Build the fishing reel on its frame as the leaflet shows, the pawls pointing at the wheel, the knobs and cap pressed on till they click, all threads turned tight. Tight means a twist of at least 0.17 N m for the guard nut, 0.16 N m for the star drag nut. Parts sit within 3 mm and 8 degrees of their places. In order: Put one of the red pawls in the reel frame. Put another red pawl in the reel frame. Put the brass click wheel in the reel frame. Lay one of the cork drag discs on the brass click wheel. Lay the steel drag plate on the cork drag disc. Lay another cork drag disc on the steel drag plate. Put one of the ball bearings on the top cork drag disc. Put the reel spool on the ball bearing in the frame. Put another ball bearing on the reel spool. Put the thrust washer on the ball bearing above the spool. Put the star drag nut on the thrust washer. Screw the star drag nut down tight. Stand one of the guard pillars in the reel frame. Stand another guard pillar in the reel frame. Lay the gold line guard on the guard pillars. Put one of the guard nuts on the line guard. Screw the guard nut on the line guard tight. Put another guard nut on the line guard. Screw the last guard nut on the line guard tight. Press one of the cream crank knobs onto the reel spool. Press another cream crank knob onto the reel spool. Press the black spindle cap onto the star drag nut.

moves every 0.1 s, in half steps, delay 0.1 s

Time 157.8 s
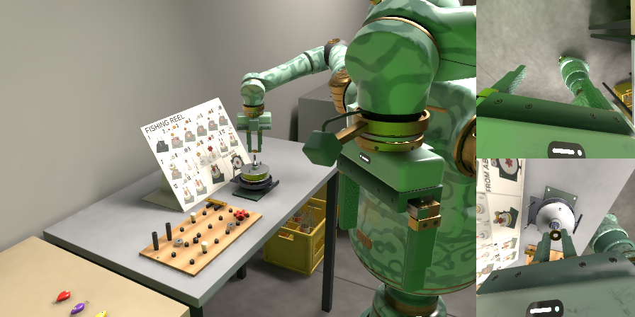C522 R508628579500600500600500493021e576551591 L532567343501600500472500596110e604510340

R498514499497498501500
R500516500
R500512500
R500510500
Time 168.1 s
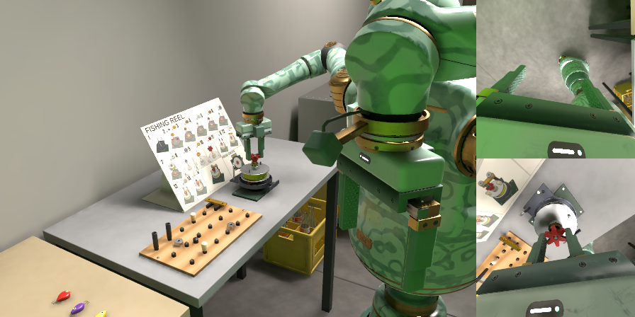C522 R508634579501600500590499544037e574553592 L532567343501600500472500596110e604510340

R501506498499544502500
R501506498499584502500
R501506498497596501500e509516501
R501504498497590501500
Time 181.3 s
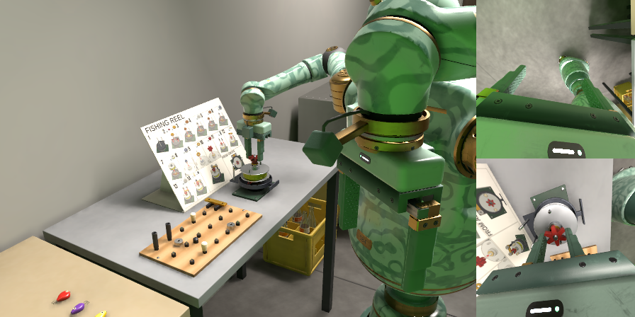C522 R507634579501600500572499430037e575557592 L532567343501600500472500596110e604510340

R501502498500604500500
R501502498500566500500
R501502498500524500500
hold
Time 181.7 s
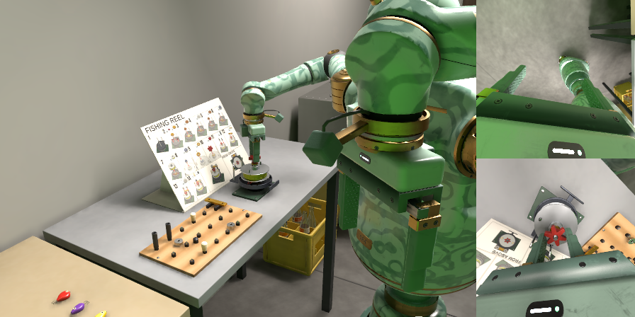C522 R507634579500600500520500402037e576560592 L532567343501600500472500596110e604510340

hold
R501500498500454500510e500500500
R501500498500410500500
R500500500500390500500
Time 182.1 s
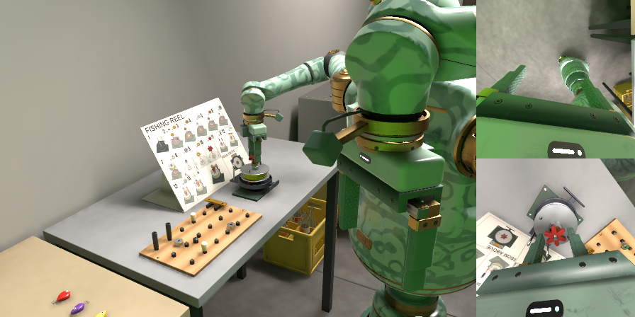C522 R508635579500600500540500408047e576560592 L532567343501600500472500596110e604510340

R500500500502388501500e496484500
R500500500502390501500
R502498501501390498500
R502500501501390498500e496488500
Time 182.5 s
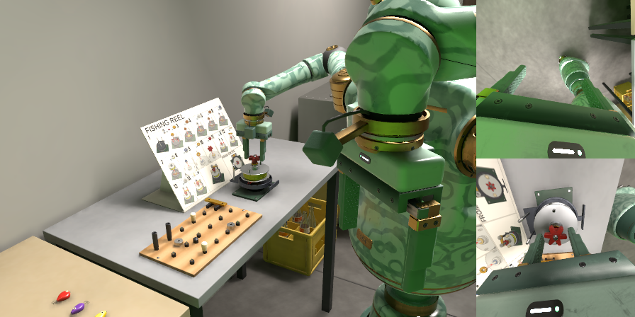C522 R508635579500600500594500465047e575556592 L532567343501600500472500596110e604510340

R500500500500390500500
R500498500500390500500
R500498500500390500500e494488499
R500500500502390501500
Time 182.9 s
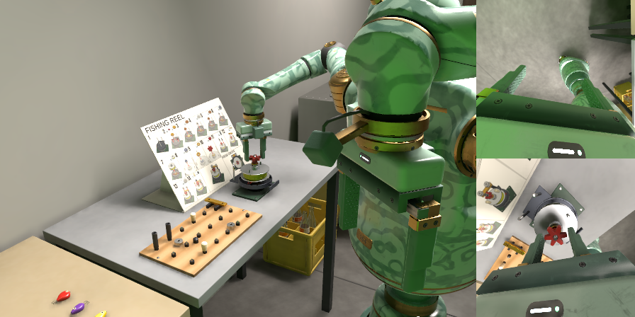C522 R508635579500600500590500544047e574553592 L532567343501600500472500596110e604510340

R500500500502390501500
R502498501500390500500e497488498
R500498500500390500500
R500500500500390500500
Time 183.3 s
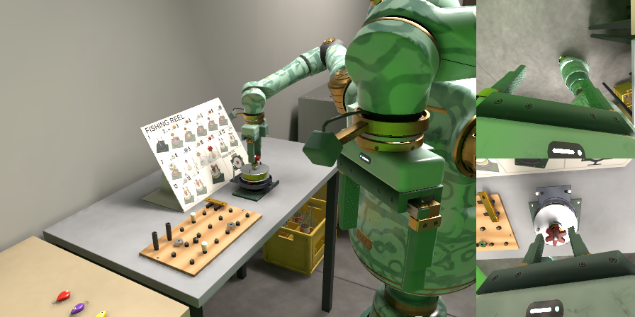C522 R508635579500600500531500595047e573550592 L532567343501600500472500596110e604510340

R501500498501390498500e496492500
R500498500500390500500
R500498500500390500500
R502500501500390500500
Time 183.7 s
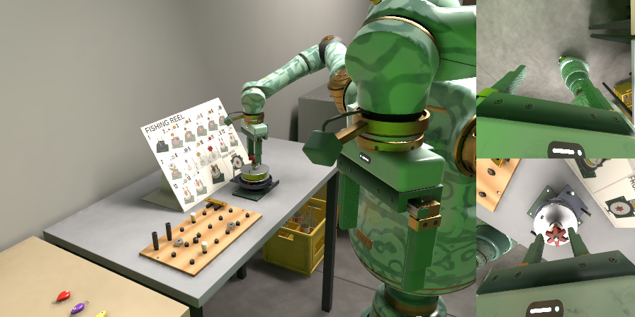C522 R507635579500600500453500588047e572548591 L532567343501600500472500596110e604510340

R500500500500390500500e498492499
R500500500500390500500
R500498500502390501500
R500498500502390501500e497492498
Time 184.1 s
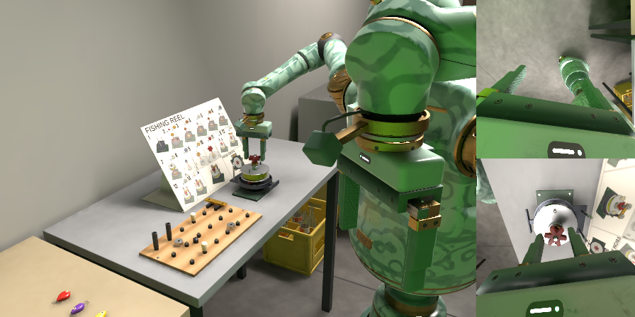C522 R508635579500600500404500527047e571546591 L532567343501600500472500596110e604510340

R500500500501390498500
R500500500501390498500
R502500501501396498500e498492499
R502500501500434500500
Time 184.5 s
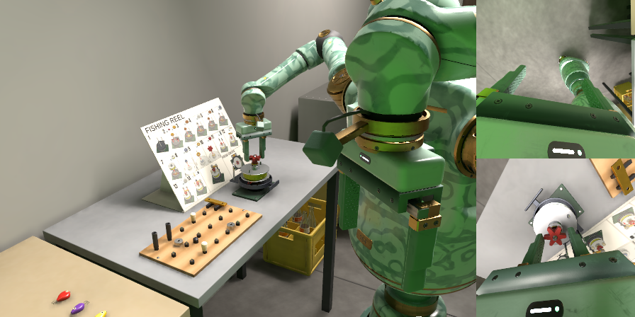C522 R508635579500600500413500450047e570543590 L532567343501600500472500596110e604510340

R500498500500482500478
R500498500500542500500
R501500498500586500500
R501500498499606502500
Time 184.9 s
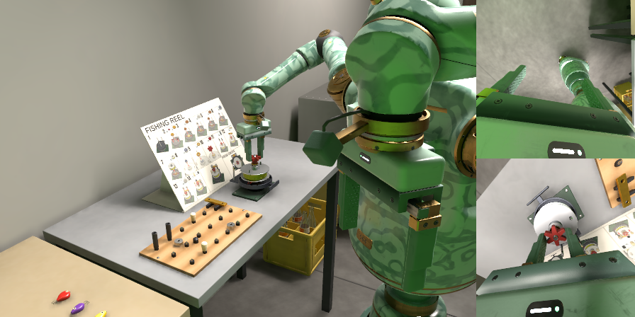C522 R508635579500600500413500451037e570543590 L532567343501600500472500596110e604510340

R501500498499610502500e510514504
R501500498499610502500
R500500500499610502500
R500500500499612502500
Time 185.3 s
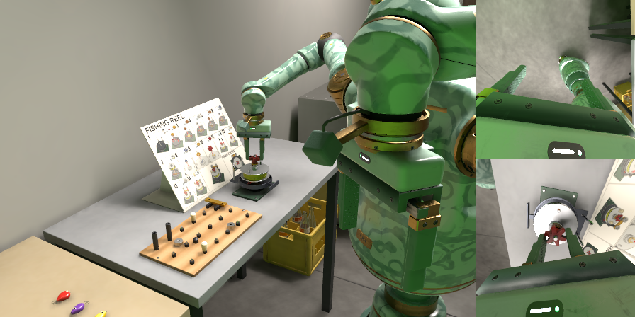C522 R508635579500600501404500528037e571545591 L532566343501600500472500596110e604509340

R500500500499612502500e508514502
R500500500499610502500
R500500500498610503500
R500500500499610502500
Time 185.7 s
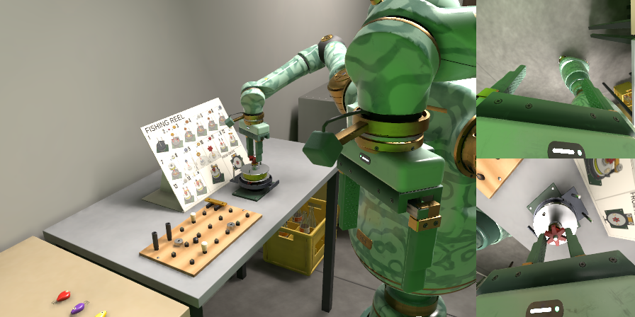C522 R508635579501600500454500589037e571548591 L532567343501600500472500596110e604510340

R500500500501610503500e506514501
R500500500502610501500
R500502500500610500500
R500502500500610500500e503516502
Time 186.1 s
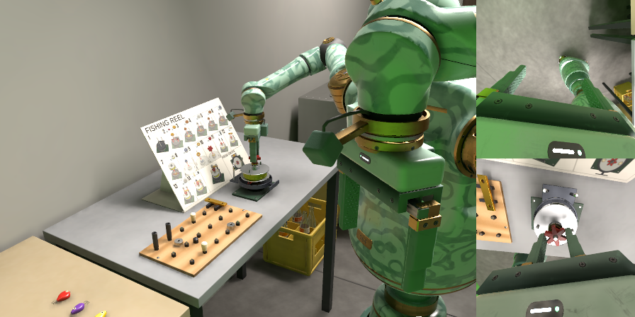C522 R508635579500600500532500595037e573550591 L532567343501600500472500596110e604510340

R500502500500610500500
R500502500500610500500
R500502500500610500500e508516502
R500502500500610500500
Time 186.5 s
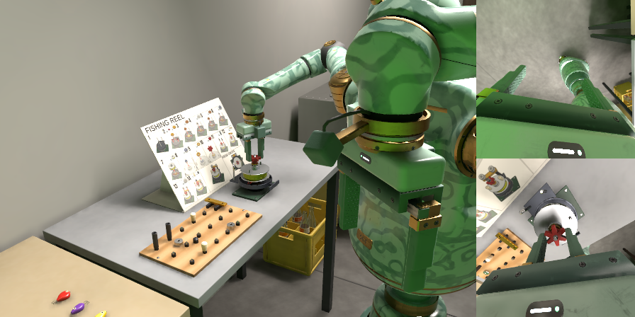C522 R508635579500600500590500543037e574552592 L532567343501600500472500596110e604510340

R500502500499610502500
R500502500499610502500
R500502500499610502500e509518501
R500502500499612502500
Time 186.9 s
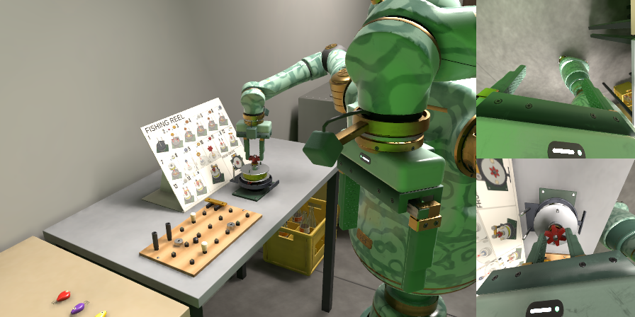C522 R508635579500600500594500465037e575555592 L532567343501600500472500596110e604509340

R501502498499610502500
R501502498499610502500e507518500
R501502498499604502500
R501502498499566502500
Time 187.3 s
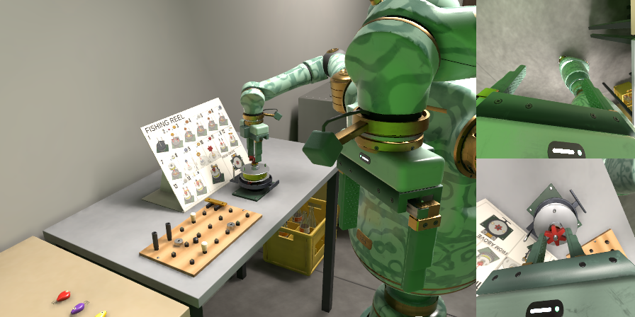C522 R507635579501600500540500408037e576558592 L532567343501600500472500596110e604510340

hold
hold
R501502498500500500500
hold
R501502498500492500510
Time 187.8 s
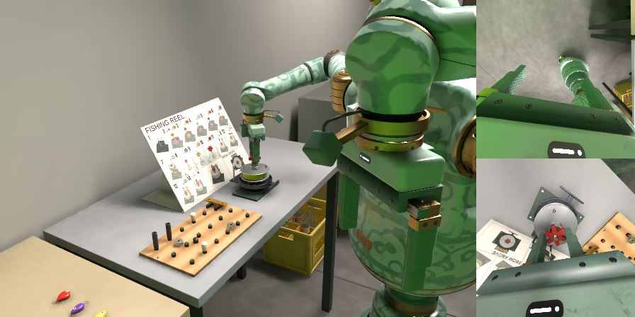C522 R507635579500600500520500402037e576560592 L532567343501600500472500596110e604510340

R501502498500456500500
R500502500500418500500e502492501
R500498500500400500500
R500498500502396501500
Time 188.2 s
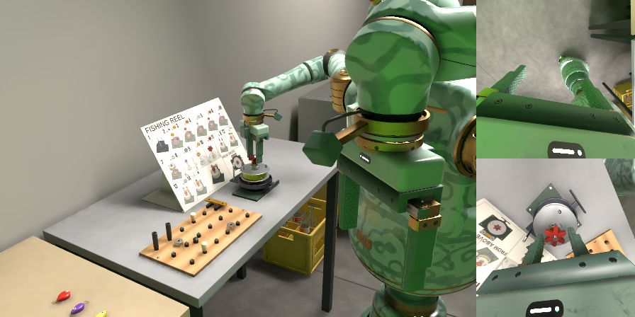C522 R508635579500600500556500417047e576559592 L532566343501600500472500596110e604510340

R502500501502396501500
R500500500500396500500e500488500
R500498500500396500500
R500498500500396500500
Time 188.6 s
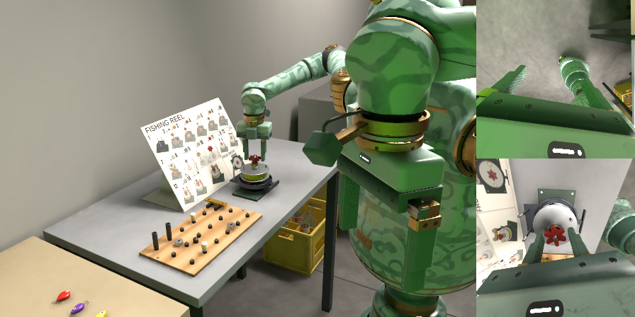C522 R508635578500600500598500479047e575555592 L532567343501600500472500596110e604510340

R502500501501396498500e496488500
R500500500500396500500
R500498500502396501500
R502498501502396501500e497488498
